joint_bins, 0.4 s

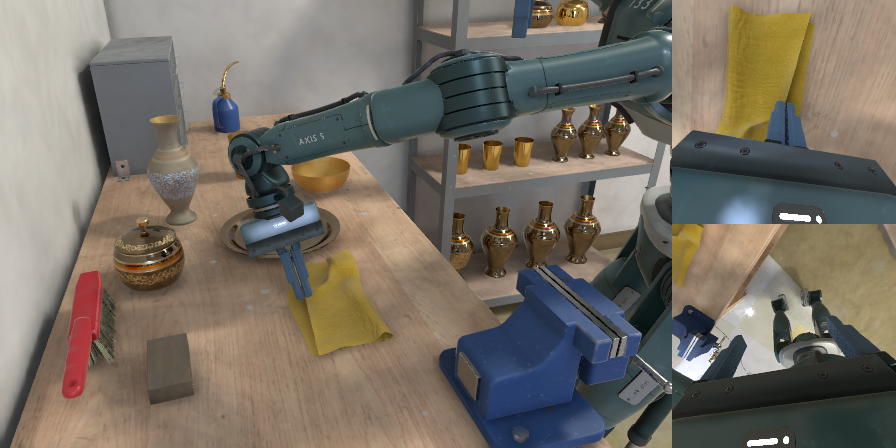R joints 117 4 -74 98 -60 102 -79, 283 56 362, 0 0 -100, 0 -100 0, 110. L joints 86 36 -113 44 102 -90 -49, 528 405 31, -33 12 -94, 80 56 -21, 2. Torso joints 453. Camera 232 1009 466, 33 -83 -44, -93 -36 -2

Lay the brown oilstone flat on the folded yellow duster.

128 128 128 128 128 128 128 255 128 128 128 127 128 128 128 130 128
